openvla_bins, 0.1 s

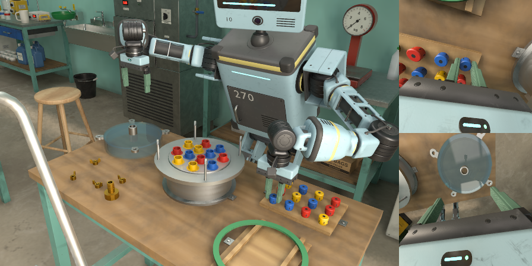R -244 -181 1350, -1 90 43, -79 -28 55, 110. L 227 194 1070, -1 90 44, -79 -27 54, 25. Base. Camera 1522, 1 -90 -43

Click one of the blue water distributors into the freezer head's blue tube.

128 128 128 128 128 128 255 128 120 124 128 128 128 35 128 128 128
